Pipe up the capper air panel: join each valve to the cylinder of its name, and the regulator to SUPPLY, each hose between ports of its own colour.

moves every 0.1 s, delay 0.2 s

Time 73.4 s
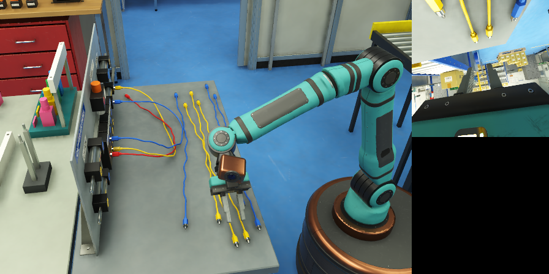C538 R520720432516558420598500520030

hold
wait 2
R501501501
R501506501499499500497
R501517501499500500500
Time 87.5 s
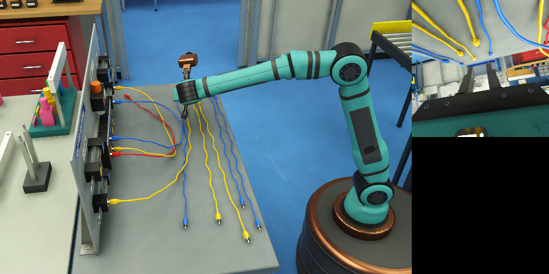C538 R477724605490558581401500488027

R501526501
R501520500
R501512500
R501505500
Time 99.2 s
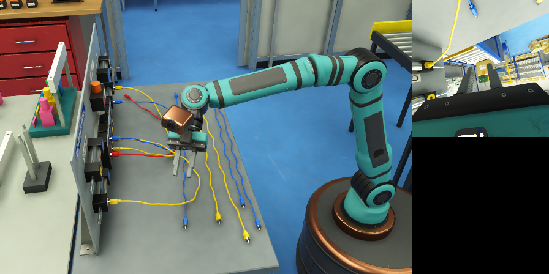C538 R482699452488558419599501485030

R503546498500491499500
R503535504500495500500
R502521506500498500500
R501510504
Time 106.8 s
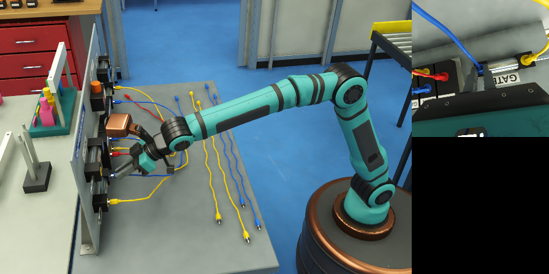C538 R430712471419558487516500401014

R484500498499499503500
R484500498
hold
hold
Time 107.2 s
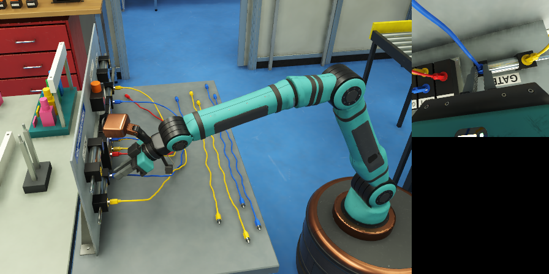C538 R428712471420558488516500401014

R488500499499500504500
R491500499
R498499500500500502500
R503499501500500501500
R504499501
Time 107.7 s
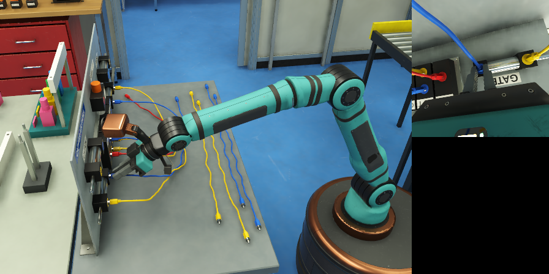C538 R428712471419558487516500401014

hold
hold
R503499501500500500516
hold
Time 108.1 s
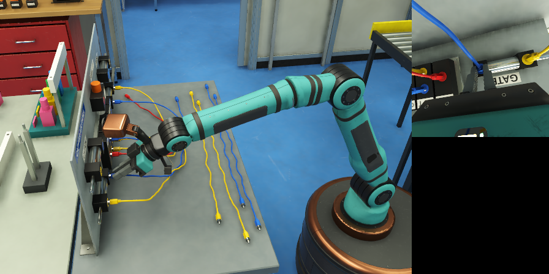C538 R428712471419557487516500401014

hold
hold
hold
R501498501
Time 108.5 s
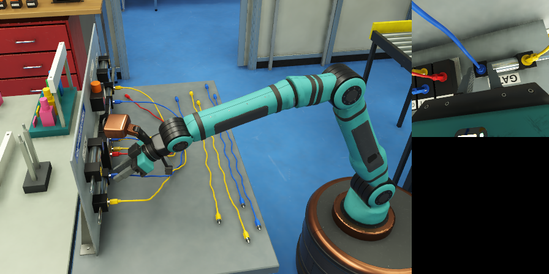C538 R429712471419557487516500401030

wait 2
R502497501
R503497502
R509494503
R516490505
R526484510500502500500
R533480517500504500500
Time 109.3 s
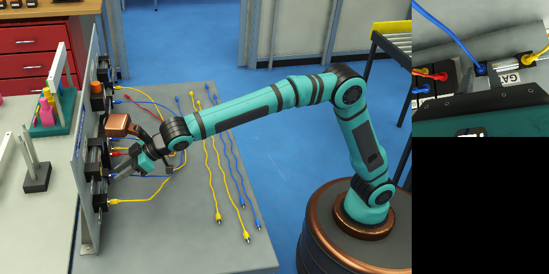C538 R429712472419557487516500401030

R537479530500508500500
R537480543500512500500
R532484555500517500500
R527488563500520500500
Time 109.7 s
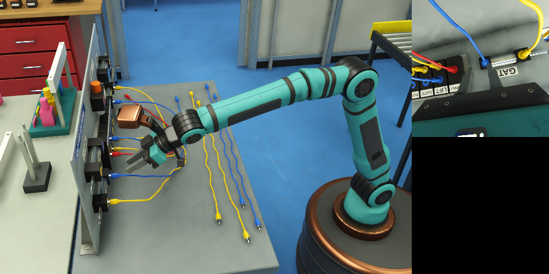C538 R440706477418557491512500401030

R522492569500522500500
R520495572500522500500
R517497573500522499500
R515498573500523499500
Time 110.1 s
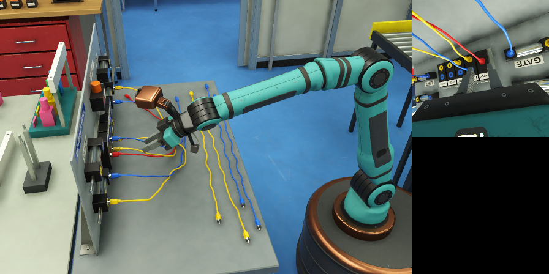C538 R450701498418557508490500401030

R513500573501523499500
R513502573501523500500
R512502574501522500500
R511502574501522500500
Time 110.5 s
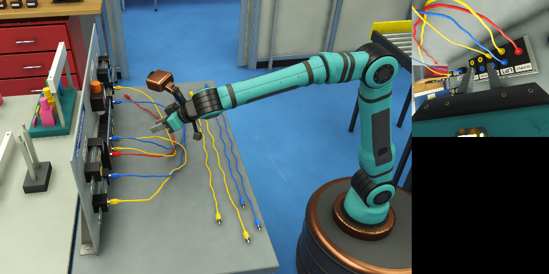C538 R455701523424558529464499407030

R510503574501522500500
R509504573501523500500
R509505573500523500500
R509506573500522500500
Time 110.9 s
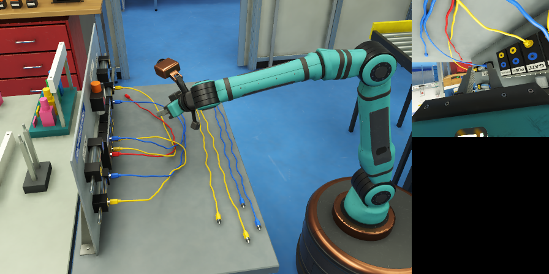C538 R459703548434557548441500419030

R508508572500522500500
R508509571501522499500
R507510571501522499500
R507511571501521499500
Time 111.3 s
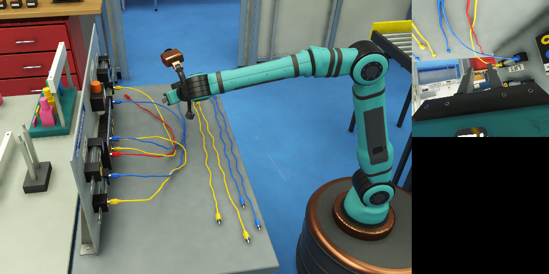C538 R462705574449557564421499438030

R507513570501521500500
R506515568501520500500
R506519565500517500500
R505523560500513500500
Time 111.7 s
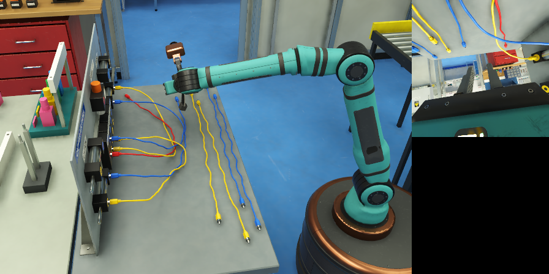C538 R464709598467557575408500460030

R505524548
R504522533501504500500
R503514518
R502507508
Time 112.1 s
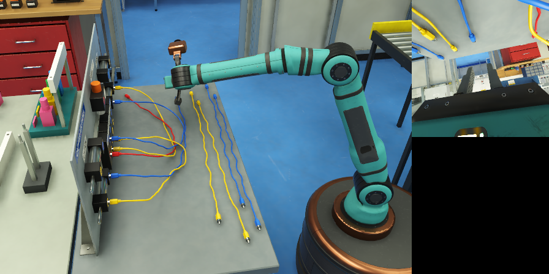C538 R466717620480558579403500476030

R501502503500500500500
hold
hold
hold
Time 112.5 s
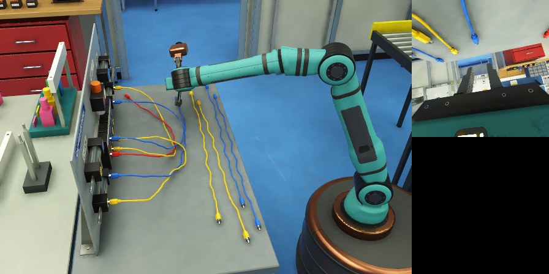C538 R466721625482557580403500478030

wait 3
R501499498
hold
hold
R501498499
hold
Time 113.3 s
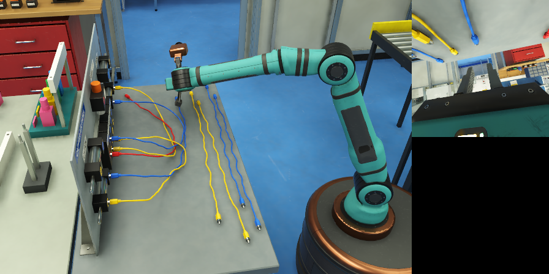C538 R466721625482557580403500478030

hold
R500501500500500500497
R500506501
R500517502
R501526503
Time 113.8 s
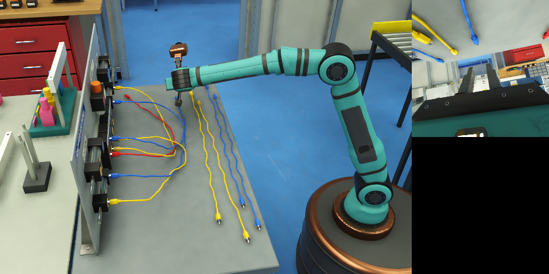C538 R466722624482557580403500478027

R501532502
R501532501
R501526500
R501520500
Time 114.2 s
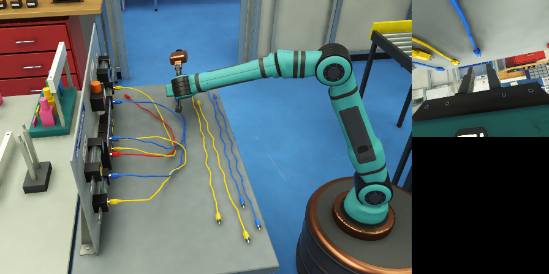C538 R466731625482557580403500478027

R501511500
R501506500
hold
hold
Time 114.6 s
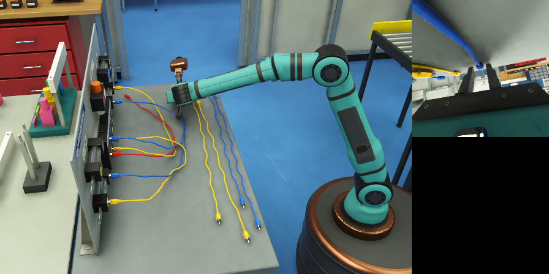C538 R466738626482557580403500478027

R500499499500501500473
hold
hold
R501498500
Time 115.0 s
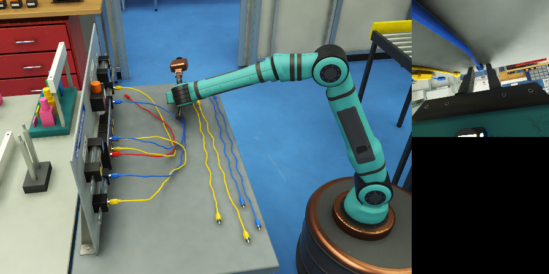C538 R466739626482557580402500478027

hold
hold
hold
hold
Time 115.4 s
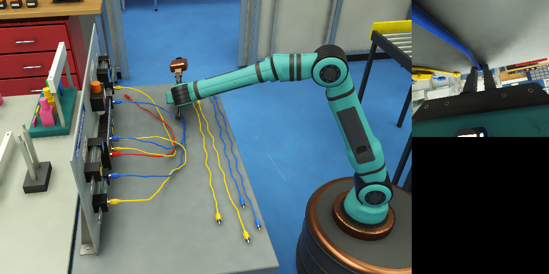C538 R466739626482557580402500478014

hold
R501496499
R501490499500499500500
R501481498500498500500
R501470495500494500500
R500461490500490500500
R498456481500484501500
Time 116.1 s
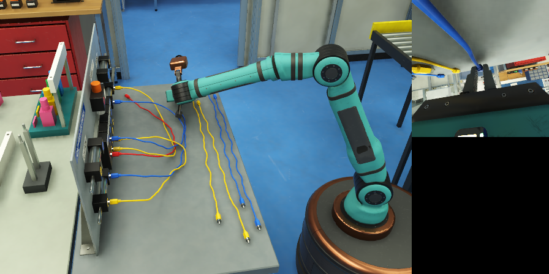C538 R466735625481557580403500477014

R496456472500480501500
R494461463500478501500
R493466457500478500500
R492472453500477500500
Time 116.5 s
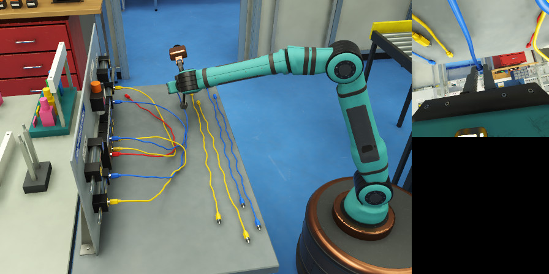C538 R465721618466557575409500458014

R491475451500477501500
R491478449500477501500
R491480448499477501500
R490482447499476500500
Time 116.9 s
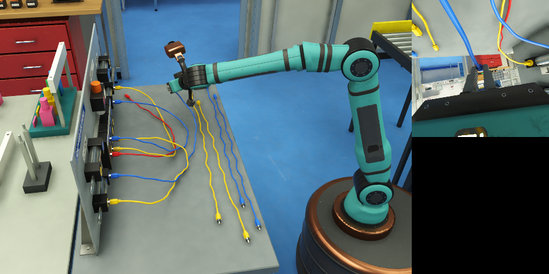C538 R462711602447557563424501435014

R489483448499476500500
R488485448500477500500
R487486447500477501500
R487487447499477501500
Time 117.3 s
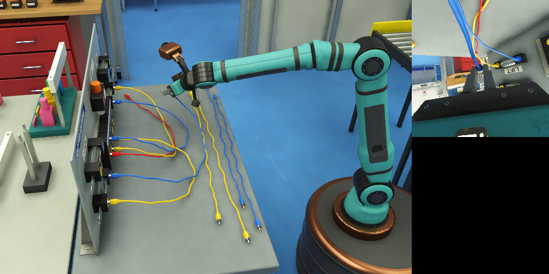C538 R458705583432557545445501416014

R486488447499477500500
R485489448499476500500
R484491448499476500500
R483492448499477501500
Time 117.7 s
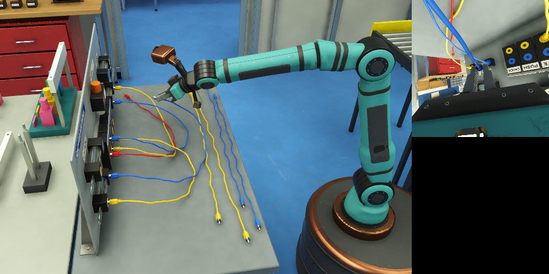C538 R453701564422557525470501405014

R481493448499477501500
R477495448499478500500
R474496449499480500500
R469499452499485500500
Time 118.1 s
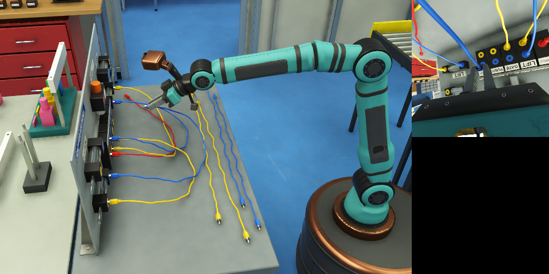C538 R446698546418557502498501400014

R468502458499490500500
R471504469
R478503480
R487501490
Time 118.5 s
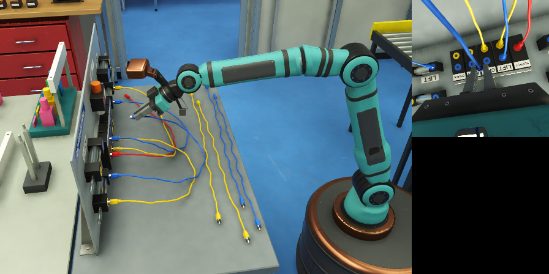C538 R435698530419558488515500401014

R494500496
hold
hold
hold
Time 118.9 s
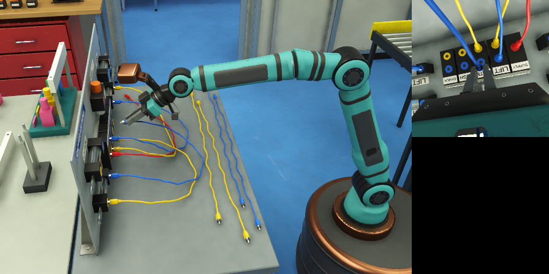C538 R430700526419558487516500401014

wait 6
R501498501
hold
R502498502
hold
hold
R501498500
R500499500
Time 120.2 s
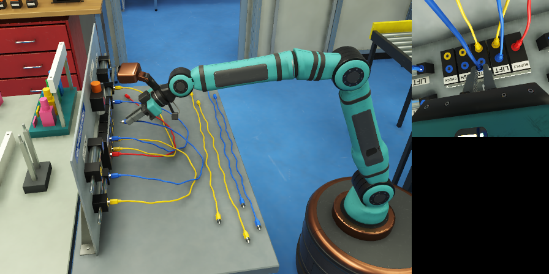C538 R431699526419557487516500401014

R499501500
R496504499
R490510499
R484515498
R482515498
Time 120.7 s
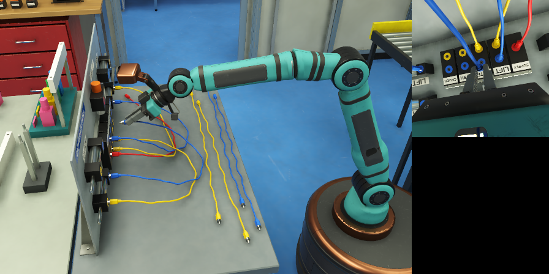C538 R430700526419557487516500401014

R483511498
R487504498500500501500
R489500499
R490499499
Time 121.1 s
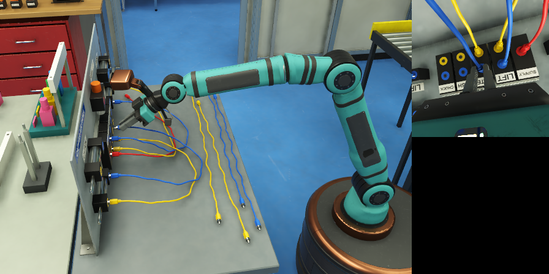C538 R424705525419558487516500401014

R490499500500500502500
R487499499
R485499499
R484500499
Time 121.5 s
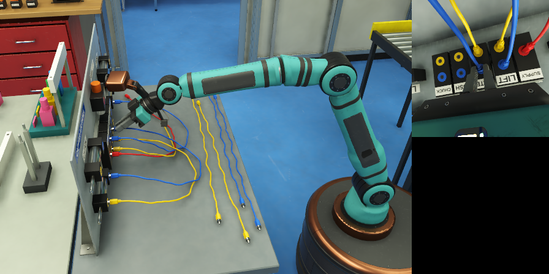C538 R421706524420558487516500401014

R485500498
hold
R489501499500500504500
hold
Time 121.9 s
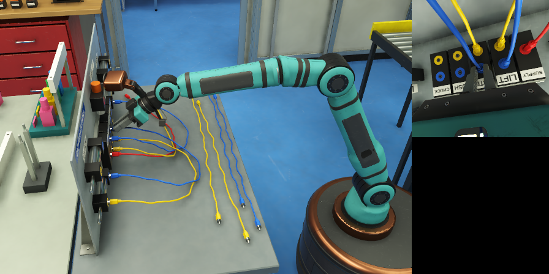C538 R419706524420558487516500401014

hold
hold
R496499500500501502500
R502499501500501501500
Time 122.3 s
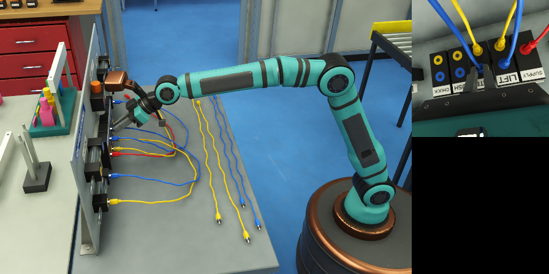C538 R419706524419557486517500401014

R503498501500501500500
R503498501
hold
hold
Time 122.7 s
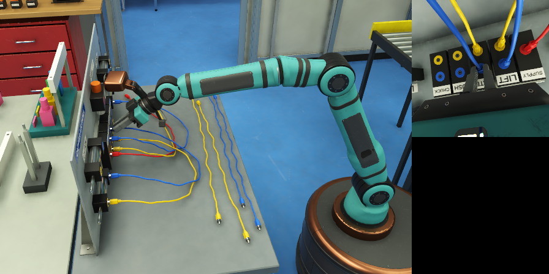C538 R419706524419557487516500401014

R503498501500500500516
hold
hold
hold
hold
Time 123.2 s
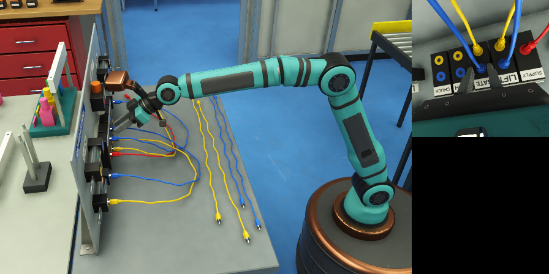C538 R420706525419557487516500401030

R501499500
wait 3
R503497501
R508494502
R515490504
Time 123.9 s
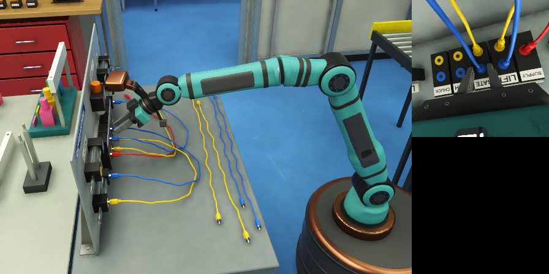C538 R420706524419557487516500401030

R525485507500502500500
R534482512500504500500
R539480520500509500500
R541481529500513500500
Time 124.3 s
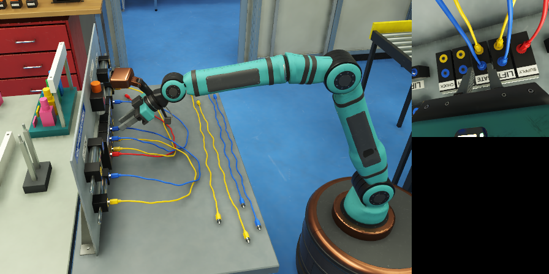C538 R426703526419557488515500401030

R539485537500518500500
R536490543500521500500
R533494547500522500500
R530497549500523500500
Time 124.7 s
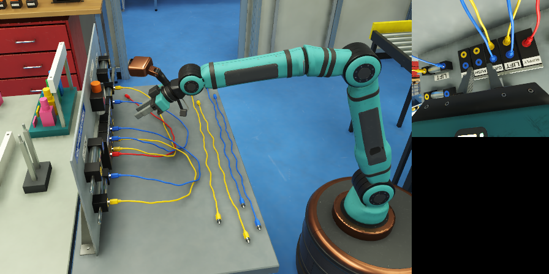C538 R439697536418557501498500400030

R529499551501523499500
R527501552501523499500
R526503553501523500500
R525503553500523500500
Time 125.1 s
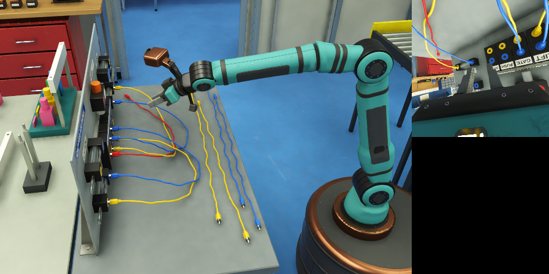C538 R450696553421557523471500404030

R524505553500523500500
R523506553500523499500
R522507554501523499500
R522507553501523499500
